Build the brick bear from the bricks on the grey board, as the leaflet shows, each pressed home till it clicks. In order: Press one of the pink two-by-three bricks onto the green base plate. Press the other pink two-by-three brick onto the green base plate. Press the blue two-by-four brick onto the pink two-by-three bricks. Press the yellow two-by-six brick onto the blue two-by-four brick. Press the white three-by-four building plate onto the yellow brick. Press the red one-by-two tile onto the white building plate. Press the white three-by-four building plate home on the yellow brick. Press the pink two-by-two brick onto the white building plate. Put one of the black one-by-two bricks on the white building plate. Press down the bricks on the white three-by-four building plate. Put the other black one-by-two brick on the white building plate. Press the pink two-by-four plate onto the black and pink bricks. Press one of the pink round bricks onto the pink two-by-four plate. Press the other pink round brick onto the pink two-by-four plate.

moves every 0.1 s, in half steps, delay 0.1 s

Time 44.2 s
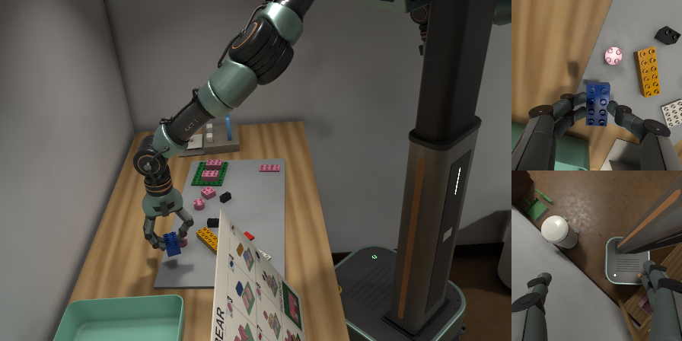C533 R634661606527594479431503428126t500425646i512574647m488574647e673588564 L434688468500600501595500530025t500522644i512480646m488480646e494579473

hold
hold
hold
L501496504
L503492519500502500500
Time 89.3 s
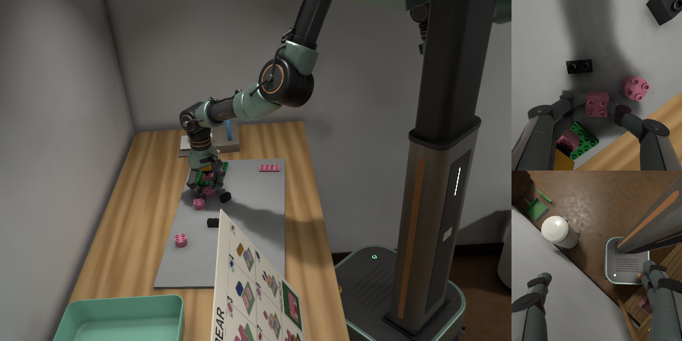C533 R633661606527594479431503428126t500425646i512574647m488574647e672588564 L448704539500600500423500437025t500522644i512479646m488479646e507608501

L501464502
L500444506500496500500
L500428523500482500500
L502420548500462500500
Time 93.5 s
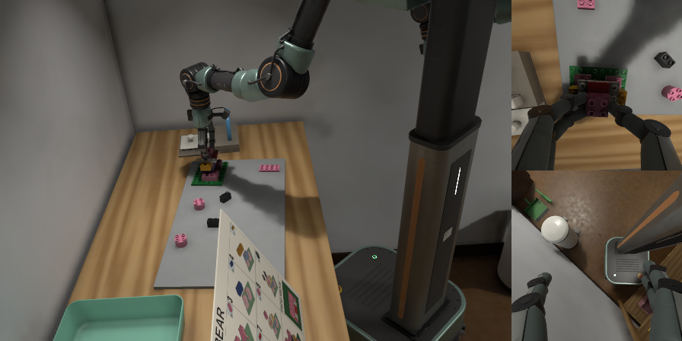C533 R634661606527594478431503428126t500425646i512574647m488574647e672588564 L447686568500600500490500401027t500524645i512479646m488479646e506612517

L500488498t500503500i500497500m500497500
L501474496t500504500i500496500m500496500
L505454489500504500500t500510500i500490500m500490500
L511448474500510500500t500508501
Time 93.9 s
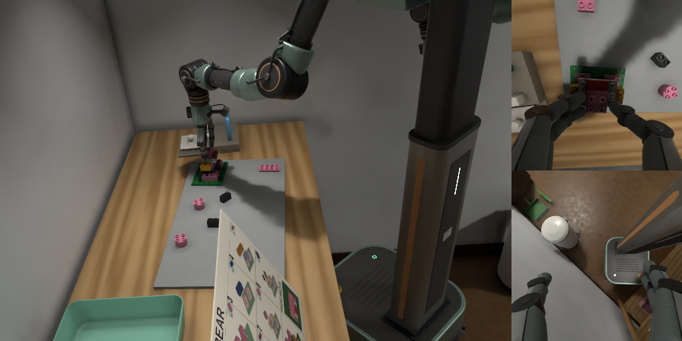C533 R633661606527594478431503428126t500425646i512574647m488574647e672588564 L447681568500600500489500401038t500529645i512474646m488474646e505611514

L525470434500522500500
L538506398500532500500i500496501
L543534379500538500500m500498500
L540548386500536500500
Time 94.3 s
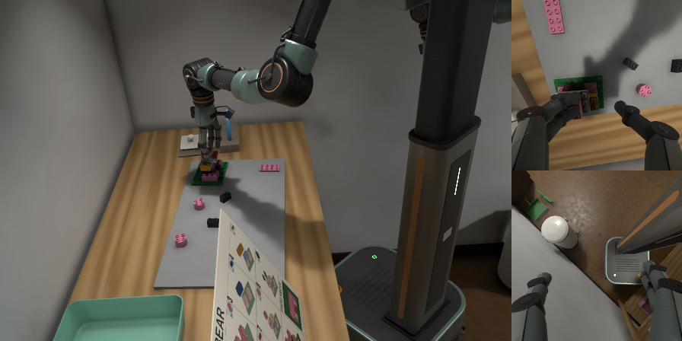C533 R633661606527594478431503428126t500425646i512574647m488574647e673588564 L454681549500600500469500405050t500534645i512467647m488467646e507605493

L534554408500530500500
L525554434500522500500
L516546463500514500500
L508532485
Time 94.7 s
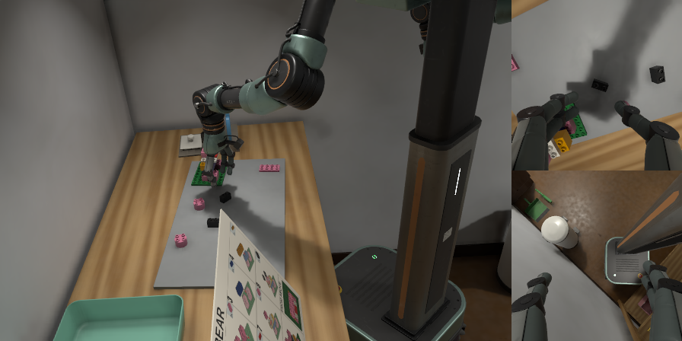C533 R633661606527594479431503428126t500425646i512574647m488574647e673588564 L460692534500600500453500412051t500534646i512466647m488467646e511601483

L503516497500502500500
hold
hold
hold
L500512502t500495500i500506500m500504501
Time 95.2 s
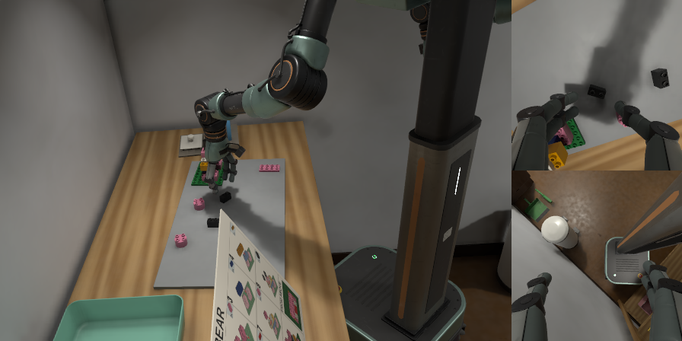C533 R633661606527594479431503428126t500425646i512574647m488574647e673588564 L460694533500600500452500412051t500534646i512466647m488467646e512601484

L500528502
L502536500t500495500m500505501
L502534500i500502499m500502499
L500526500t500491498i500507498m500507498
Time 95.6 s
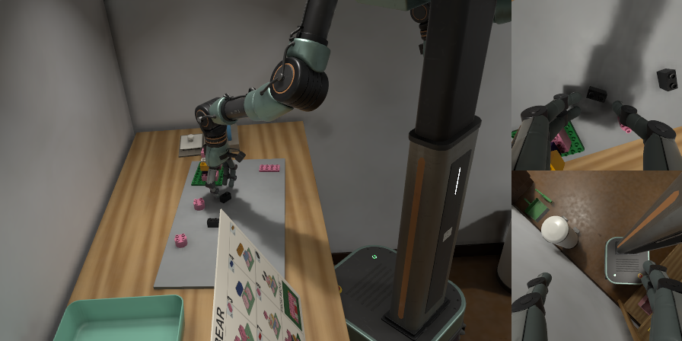C533 R633661606527594479431503428126t500425646i512574647m488574647e672588564 L460700533500600500452500412041t500530646i512471647m488471647e514605489

L500518500t500497499i500503499m500503499
L502508500t500501500i500500501m500501500
Li500498501m500499501
L502500500m500499501
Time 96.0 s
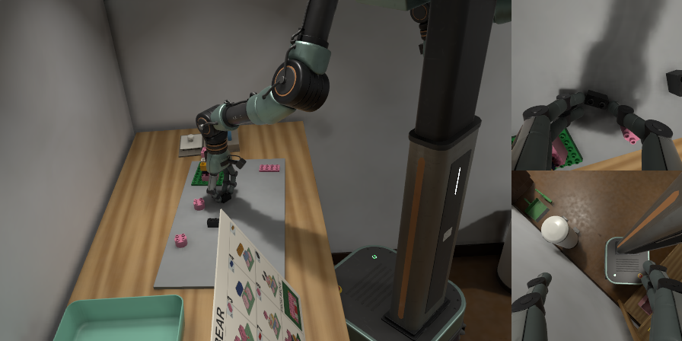C533 R633661606527594479431503428126t500425646i512574647m488574647e672588564 L460704533500600500452500412035t500527645i512474646m488474646e514606490

hold
Lt500496500i500504500m500504500
Li500505500m500505500
Lt500496500i500505500m500505500
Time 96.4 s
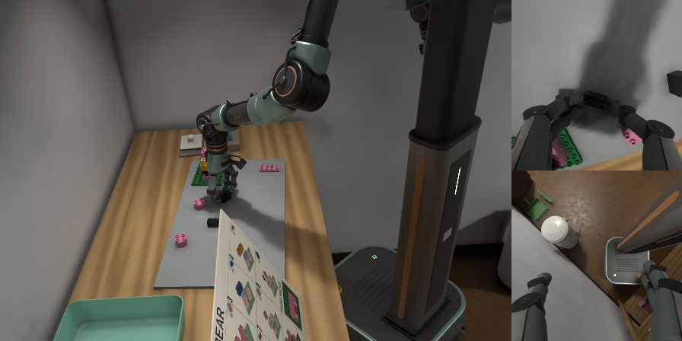C533 R633661606527594479431503428126t500425646i512574647m488574647e672588564 L460704533500600500452500412032t500526645i512476647m488476647e514606491

L500498500t500496500i500505500m500505500
Lt500496500i500505500m500505500
Lt500501500i500501500m500505500
Lt500501500m500505500
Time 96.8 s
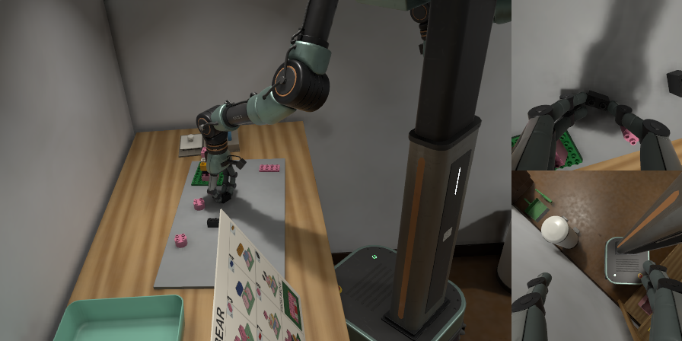C533 R633661606527594479431503428126t500425646i512574647m488574647e672588564 L460704533500600500452500412026t500523646i512479647m488481647e514606490

Lm500505500
Lm500505500
Lm500505500
Lm500505500
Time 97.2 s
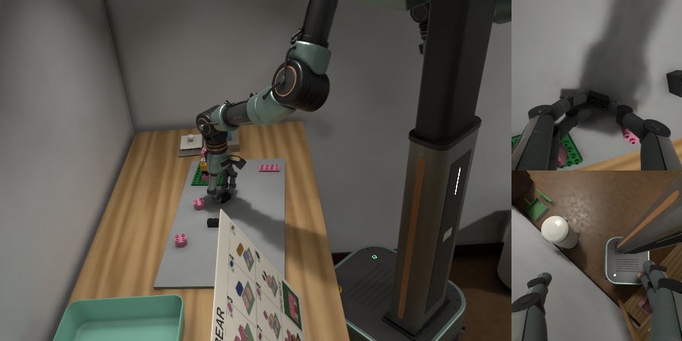C533 R633661606527594479431503428126t500425646i512574647m488574647e672588564 L460704533500600500452500412025t500525645i512478647m488486647e514606490

Lm500505500
Lm500505500
Lm500505500
Lt500499500i500502500m500501500
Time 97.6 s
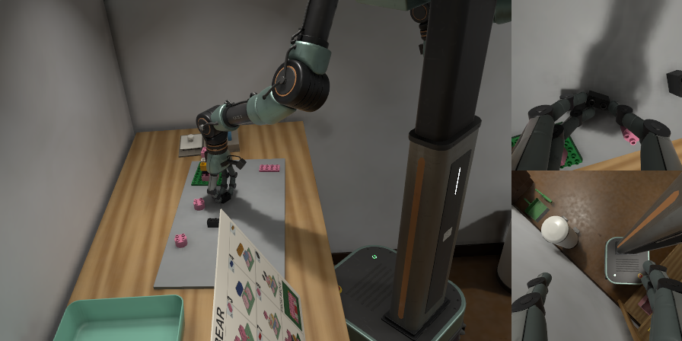C533 R633661606527594479431503428126t500425646i512574647m488574647e672588564 L460704533500600500452500412022t500525645i512478647m488492647e514606490

Lt500493498i500506498m500504498
Lt500487496i500511497m500507496
Lt500484494i500514495m500510494
Lt500486495m500508496
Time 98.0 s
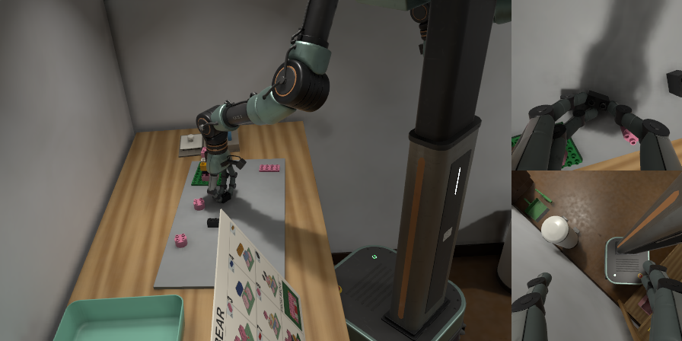C533 R633661606527594479431503428126t500425646i512574647m488574647e672588564 L460704533500600500452500412016t500521645i512479647m488497644e514606490

Li500516494m500505498
Li500517494
L502490500
L501480502500498500500i500518494
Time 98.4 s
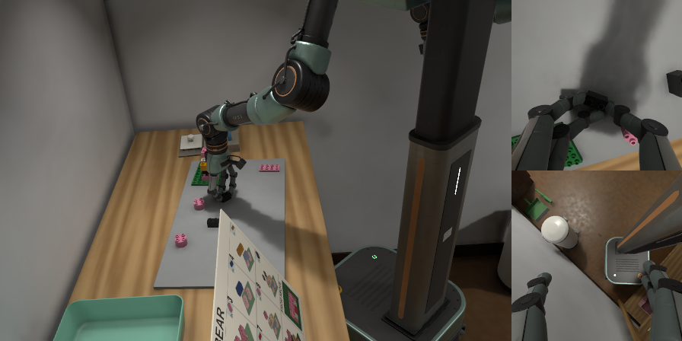C533 R633661606527594479431503428126t500425646i512574647m488574647e672588564 L460704533500600500452500412012t500520644i512478647m488503642e514606490

L499458504500492500500
L496438507500482500500
L491434520500454500500
L485436533500424500500
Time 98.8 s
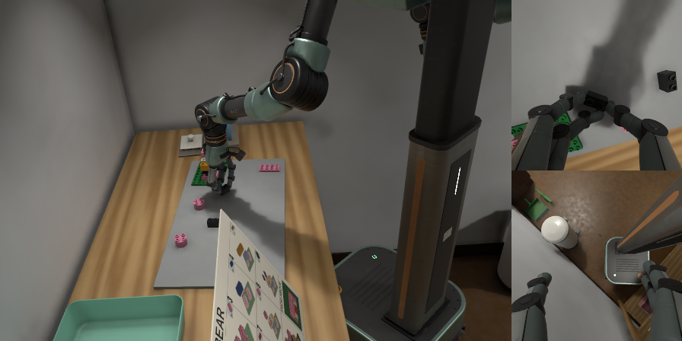C533 R633661606527594479431503428126t500425646i512574647m488574647e672588564 L459694534500600500461500408012t500520644i512478647m488503642e511602485

L481450541500408498500
L480458545500398498500
L480468546500396500500
L480474546500396500500
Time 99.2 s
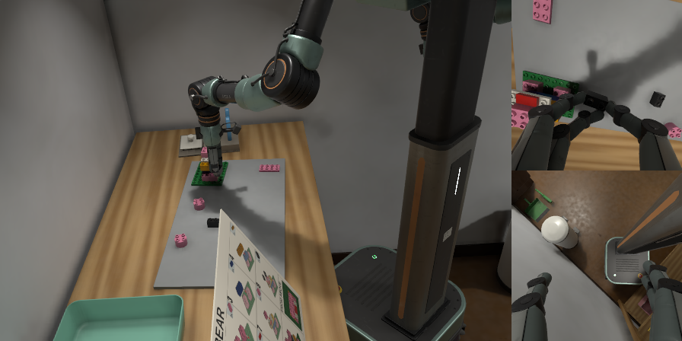C533 R633661606527594479431503428126t500425646i512574647m488574647e672588564 L455684543500600500527500404012t500520644i512478647m488503641e507603489

L480480545500396500500
L480480545500394500500
L481484543500398500500
L481488541500400500500
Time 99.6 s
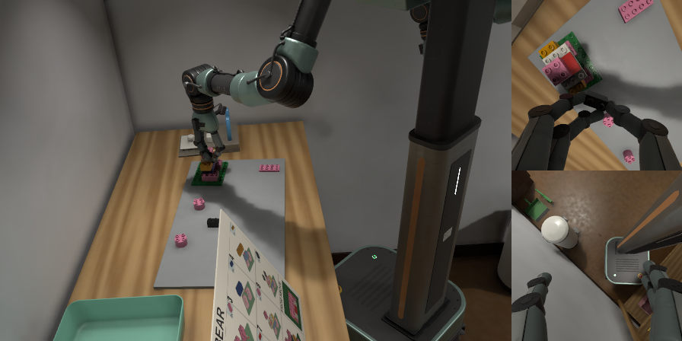C533 R633661606527594479431503428126t500425646i512574647m488574647e672588564 L451680552500600500586500448012t500520644i512478647m488503641e505606498

L484492537500414500500
L488494530500430500500t500488496m500502499
L491498520500450500500
L495500511500468500500
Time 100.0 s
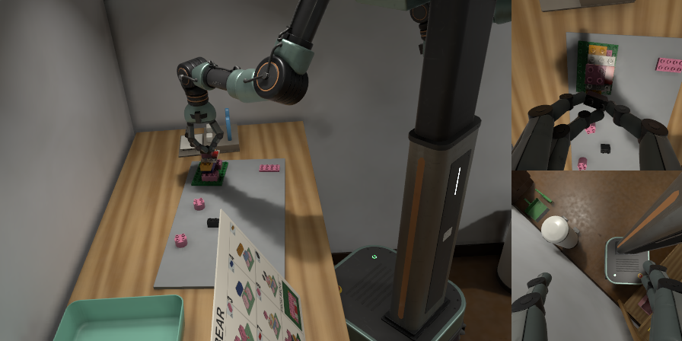C533 R633661606527594478431503428126t500425646i512574647m488574647e672588564 L447679559500600500600500504011t500520644i512478647m488504641e504608505

L499500506500484502500
hold
hold
hold
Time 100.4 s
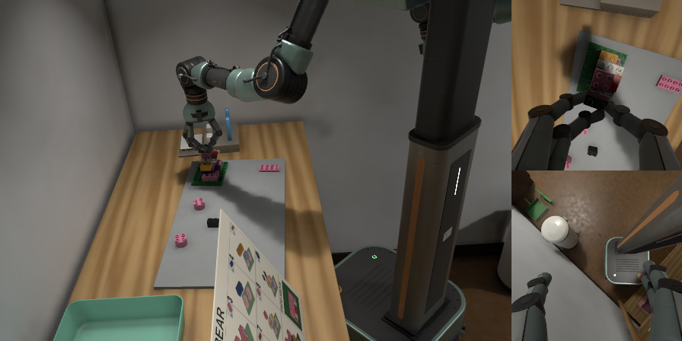C533 R633661606527594478431503428126t500425646i512574647m488574647e672588564 L446679560500600500599500515011t500520644i512478647m488504641e504609507

hold
L504506501500494500500
L504514501500490500500i500519493
L504520501500492500500
L503518503
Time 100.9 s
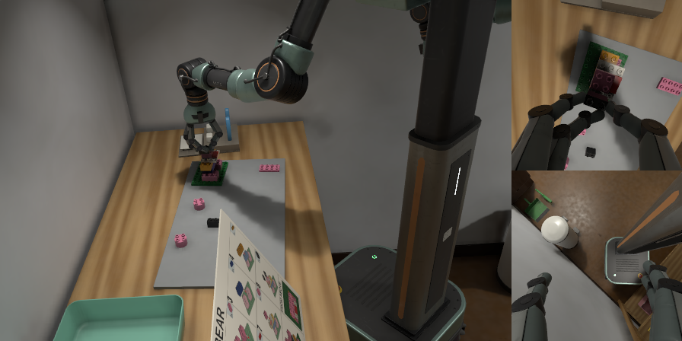C533 R633661606527594479431503428126t500425646i512574647m488574647e672588564 L447681560500600500598500519011t500520644i512478647m488504641e505610508

L501514502
L501510502
L502506500
L502506500
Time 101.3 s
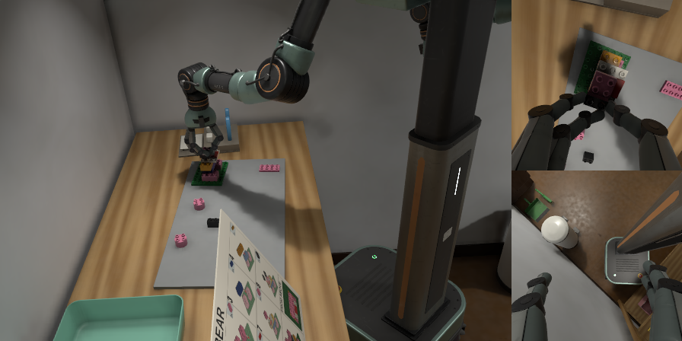C533 R633661606527594479431503428126t500425646i512574647m488574647e672588564 L447684561500600500598500520011t500520644i512478647m488504641e505610509

L502508500
L502508500
hold
hold
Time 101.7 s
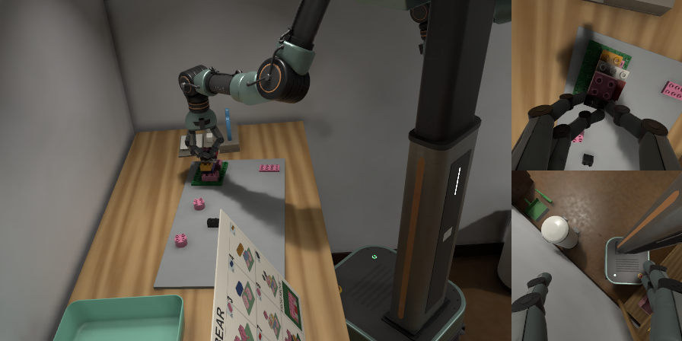C533 R633661606527594479431503428126t500425646i512574647m488574647e672588564 L447686561500600500598500520011t500520644i512478647m488504641e505610510

L500502500
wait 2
L500506500
L500510500
L502514500t500489497
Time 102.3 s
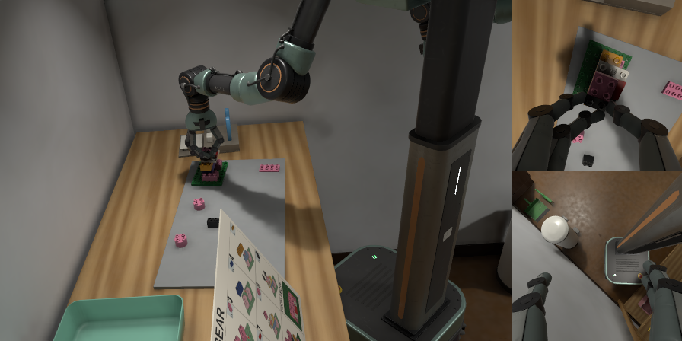C533 R634661606527594479431503428126t500425646i512574647m488574647e672588564 L447686561500600500598500520011t500520644i512478647m488505641e505611510

L500514500
L500514500
hold
L500510500
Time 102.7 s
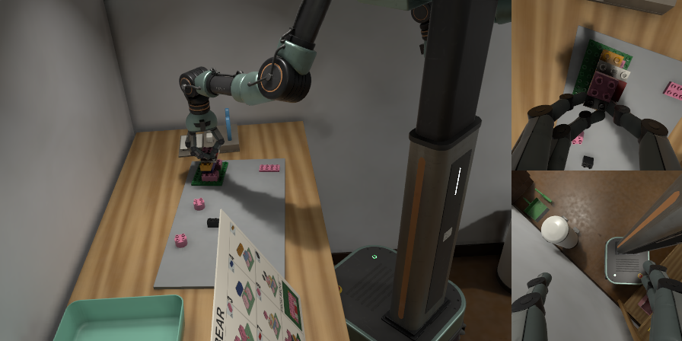C533 R634661606527594479431503428126t500425646i512574647m488574647e672588564 L447687561499600500598501520011t500520644i512479646m488505641e505611510

L500506500
Lt500486495i500515496m500499501
hold
hold
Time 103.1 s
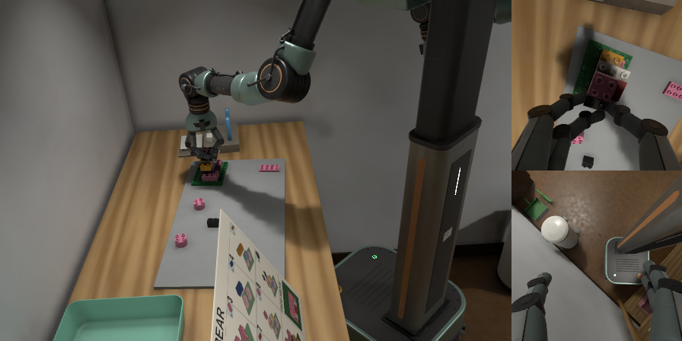C533 R634661606527594479431503428126t500425646i512574647m488574647e672588564 L447687561499600500598500520011t500520645i512479646m488505641e506611510

L500504500t500493498i500508498
Lt500501500i500501500m500500499
L500502500t500502500i500499500m500499500
L500494500t500503500i500498500m500497500
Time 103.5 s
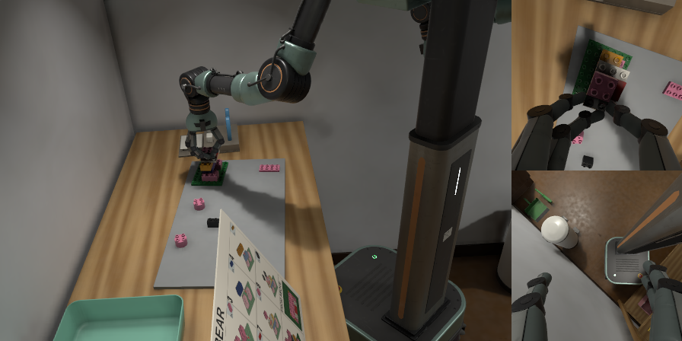C533 R634661606527594479431503428126t500425646i512574647m488574647e672588564 L447687561499600500598501520013t500521645i512478647m488504641e506611510

L500468500t500504500i500497499m500495500
L500446500t500508500i500493499m500485502
L502456500t500509500i500492500m500474504
Lt500505501i500496501m500475505
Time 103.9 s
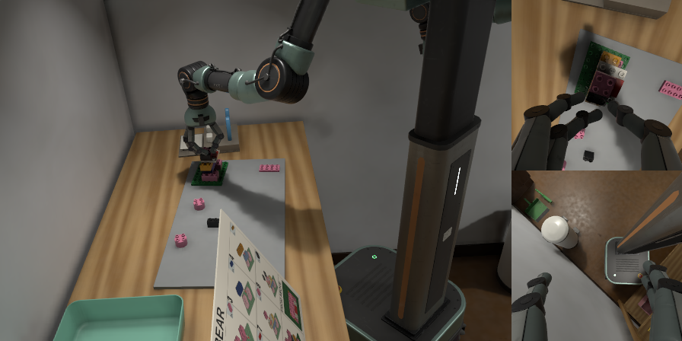C533 R633661606527594478431503428126t500425646i512574647m488574647e672588564 L447680561499600500598501520026t500527645i512473646m488496642e504609507

Lt500501501i500500501m500482504
Lm500490502
hold
Lm500497500
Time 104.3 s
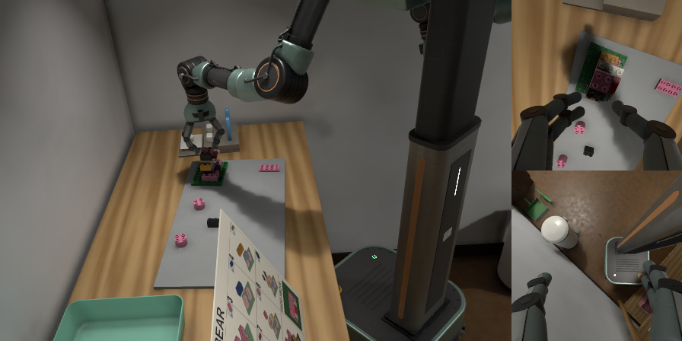C533 R633661606527594479431503428126t500425646i512574647m488574647e672588564 L447679561500600500598500520041t500530646i512471647m488474647e504609507

L502498500t500495500i500506500m500505500
Lm500505500
L501498502t500495500i500506500m500505500
Lt500495500i500506500m500505500
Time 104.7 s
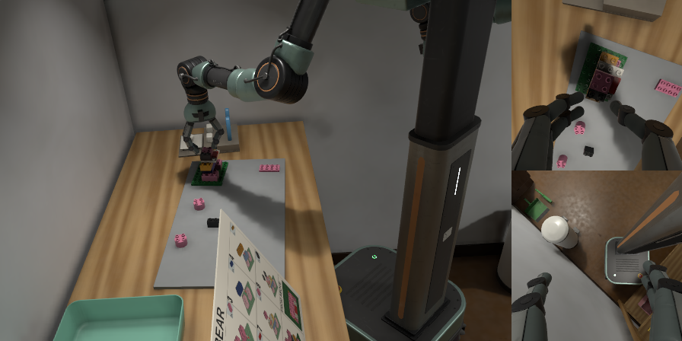C533 R633661606527594479431503428126t500425646i512574647m488574647e672588564 L447679561500600500598500520033t500526646i512476647m488476647e504609507

Lt500495500i500506500m500505500
Lt500495500i500506500m500505500
Lt500495500i500506500m500505500
Lt500495500i500506500m500505500
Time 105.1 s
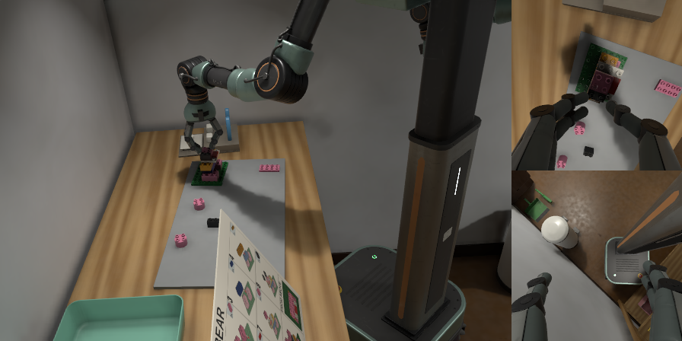C533 R633661606527594478431503428126t500425646i512574647m488574647e672588564 L447679561500600500598500520021t500520646i512482647m488482647e504609507

Lt500495500i500506500m500505500
Lt500495500i500506500m500505500
Lt500495500i500506500m500505500
Lt500495500i500506500m500505500
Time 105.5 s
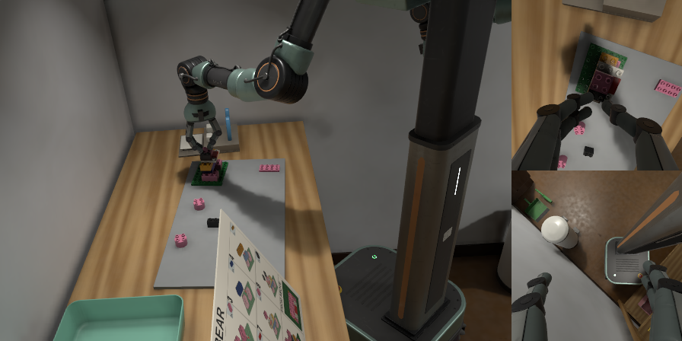C533 R633661606527594479431503428126t500425646i512574647m488574647e672588564 L447679561500600500598500520009t500514646i512489647m488487647e504609507

Lt500495500i500506500m500505500
Lt500495500m500505500
L500498500t500495500m500505500
L500498502t500494497i500506497m500505498
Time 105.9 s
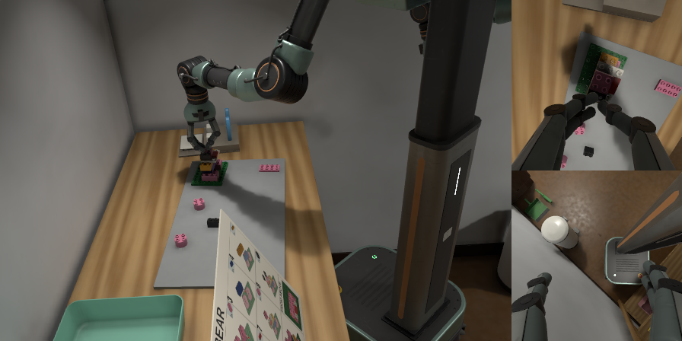C533 R633661606527594479431503428126t500425646i512574647m488574647e672588564 L447679561500600500598500520000t500508646i512495647m488493647e504609507

L499498504t500485493i500512494m500512495
L501498504t500478487i500518490m500517491
L501498504t500484491i500513493m500512494
Lt500492496i500507497m500506497
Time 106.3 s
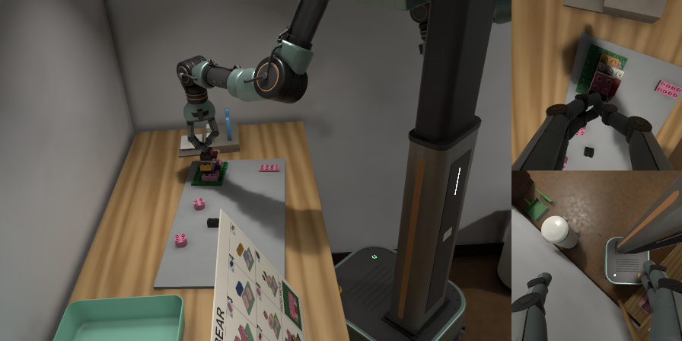C533 R633661606527594479431503428126t500425646i512574647m488574647e672588564 L447679562500600500598500520000t500502643i512498645m488498645e504609508

L502504500t500499499i500502499m500501499
L502510500t500502500i500499500m500498500
L500514500m500499500
L500514500
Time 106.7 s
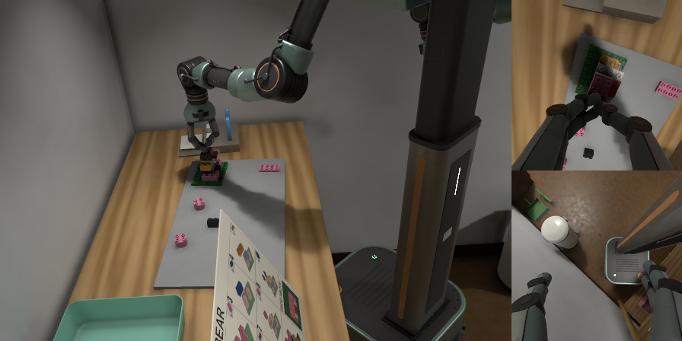C533 R633661606527594479431503428126t500425646i512574647m488574647e672588564 L447681562500600500598500520000t500505644i512497646m488496645e504610509

L502516500
L502520500
L502528500t500496498i500503499m500503499
L502538500t500487494i500510496m500511495
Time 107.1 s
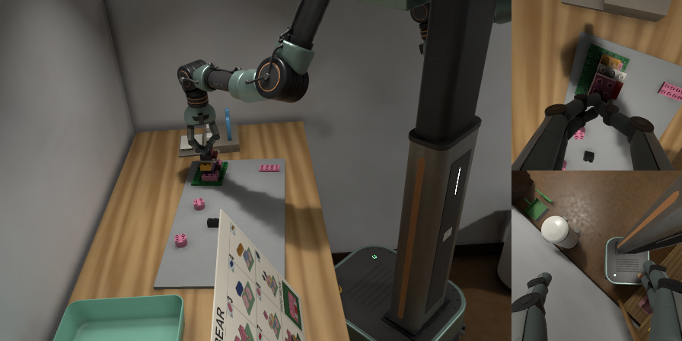C533 R634661606527594479431503428126t500425646i512574647m488574647e672588564 L446682562499600500598501520000t500505643i512497645m488496645e505610510

L502542500t500480488i500516492m500517491
L500542498
L505524497
L505502497
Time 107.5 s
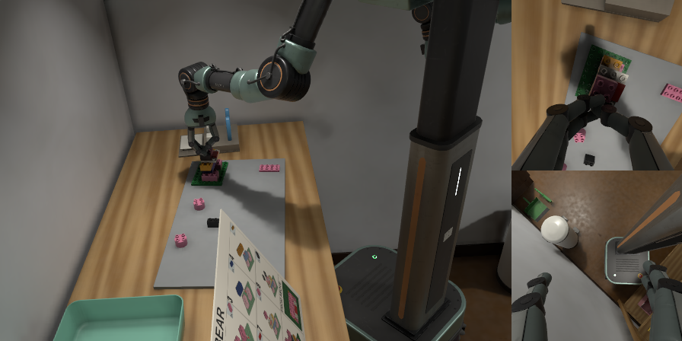C533 R634661606527594479431503428126t500425646i512574647m488574647e672588564 L446684562498600501598502519000t500500641i512503641m488499643e505610511

L505480497t500484491
L502462499i500512495
L502454500t500483490m500515492
L502454499
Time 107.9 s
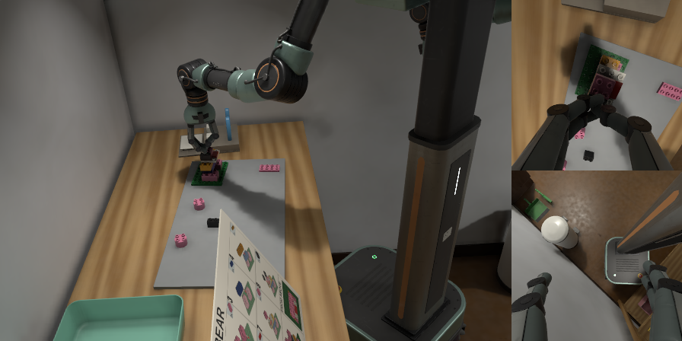C533 R633661606527594478431503428126t500425646i512574647m488574647e672588564 L446679562500600500598500520000t500500641i512502643m488499644e504609508

L504468499i500513493
L502484500
hold
Lt500485491i500511494m500513493
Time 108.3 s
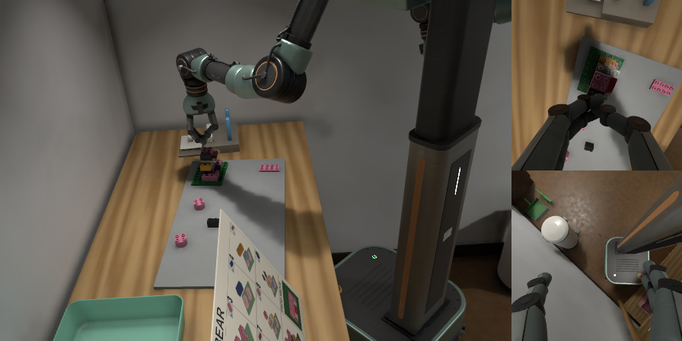C533 R633661606527594478431503428126t500425646i512574647m488574647e673588564 L447674562500600500598500520000t500500642i512502643m488499644e503608506

Lt500491495i500506497m500508496
L502498490500502500500t500495497i500502499m500504498
L506494477500506500500t500511501i500486503m500489501
L509496455500512500500t500529503i500475504m500475503
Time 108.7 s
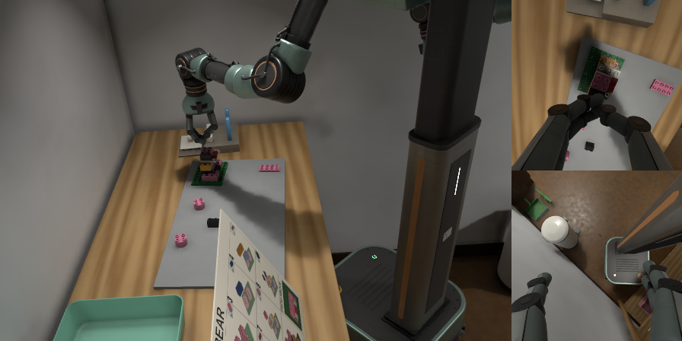C533 R633661606527594478431503428126t500425646i512574647m488574647e673588564 L447674561500600500598500519000t500501642i512501644m488497645e503607504

L511504433500518500500t500535503i500470503m500470502
L513516410500524500500t500527502i500472502m500475501
L515526394500528500500t500513500
L517532387500530498500t500504500m500494500
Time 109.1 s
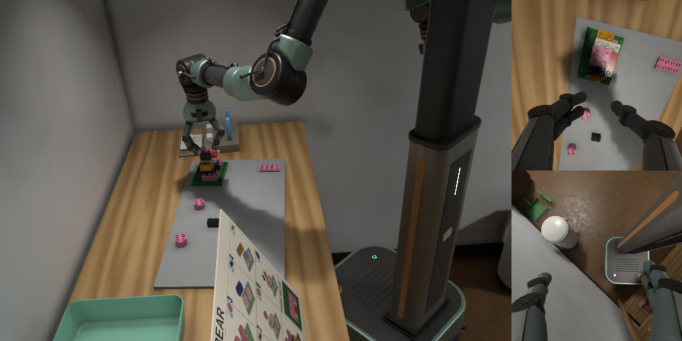C533 R633661606527594478431503428126t500425646i512574647m488574647e673588564 L449676546500600500600500505047t500534645i512471647m488469647e502598487

L517536385500532498500
L516538390502530500500t500499500i500499500
L516544389500530500500m500501499
L515544401500528500500
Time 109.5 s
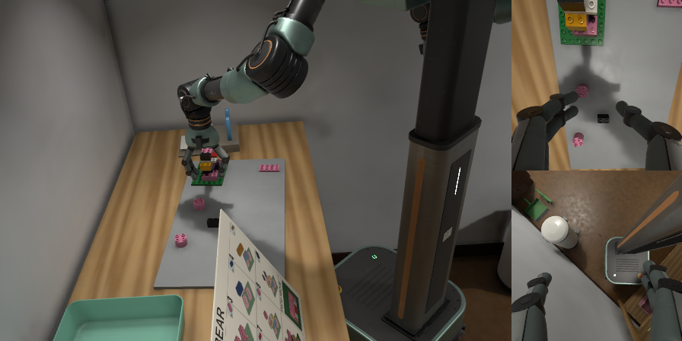C533 R633661606527594479431503428126t500425646i512574647m488574647e673588564 L452684521500600500598500482053t500536645i512466647m488465647e502585472

L512542421500522500500i500501499
L508534444500514502500
L506528470500508500500
L503518488498504500500
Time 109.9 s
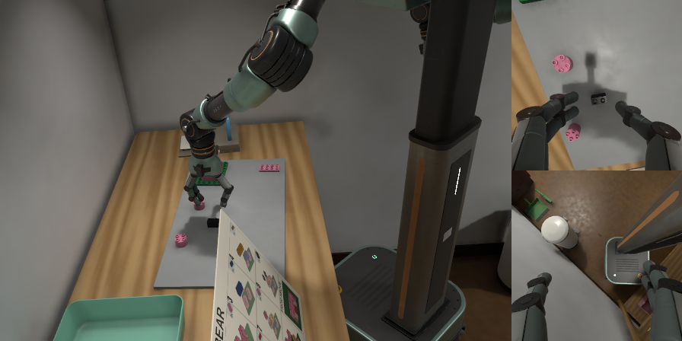C533 R633661606527594479431503428126t500425646i512574647m488574647e673588564 L455692506500600501595500468052t500535645i512467646m488467646e504584470

L503508497
hold
L502498500500500500500
hold
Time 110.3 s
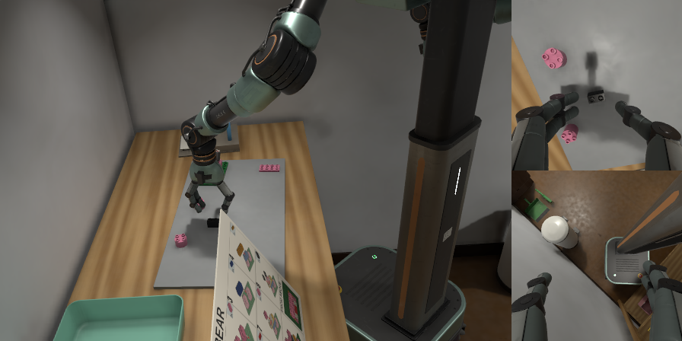C533 R633661606527594479431503428126t500425646i512574647m488574647e672588564 L455694505500600500594500467052t500535645i512467646m488467646e505585470

hold
L501498502500512500500
L501498502500528500500
L500498502500546500500
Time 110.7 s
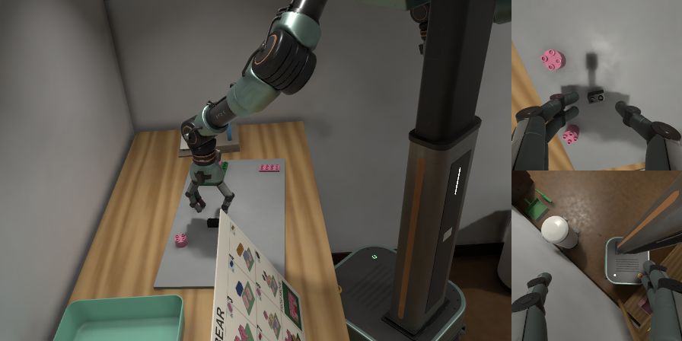C533 R633661606527594479431503428126t500425646i512574647m488574647e672588564 L455694505500600500591500458052t500535645i512467646m488467646e505585470

L500498502500560500500
L500498502500574500500
L501498502500584500500
L501498502500592502500
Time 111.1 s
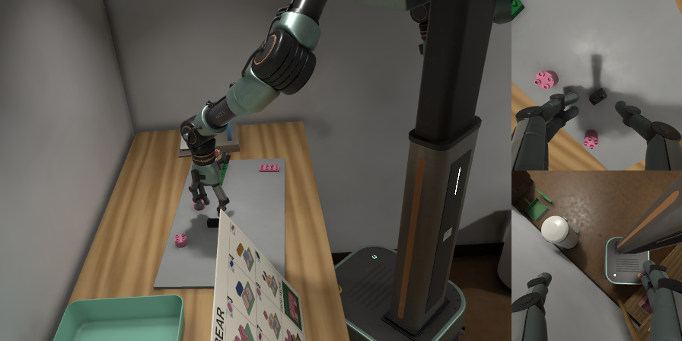C533 R633661606527594479431503428126t500425646i512574647m488574647e672588564 L455694505501600500552500415052t500535645i512467646m488467646e505585471

L501498502500594502500
L500498500500590500500
L500498500500590500500
L500498502500592500500
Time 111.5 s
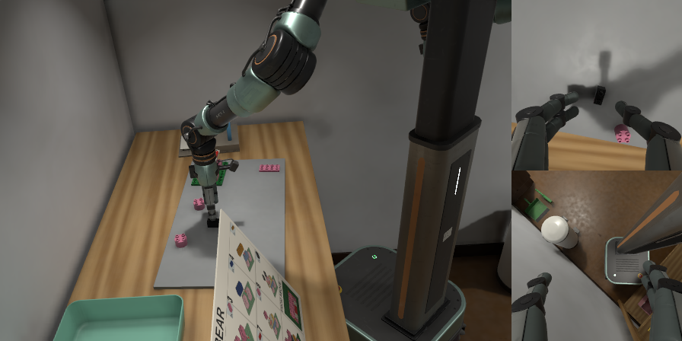C533 R633661606527594479431503428126t500425646i512574647m488574647e672588564 L455694505500600500497500400052t500535645i512467646m488467646e505585470

L500500502498594500500
L500498502498590500500
L501498502500590500500
L501498502500590500500
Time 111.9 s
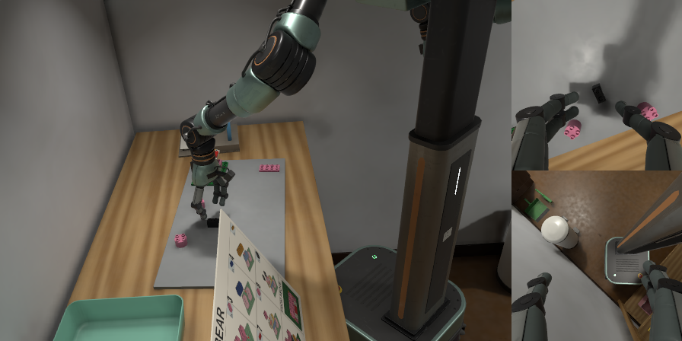C533 R633661606527594479431503428126t500425646i512574647m488574647e672588564 L454694505501600500436500424052t500535645i512467646m488467646e505585471

L500498500500588500500
L500498500500576500500
L500498502500562500500
L501500502500544500500
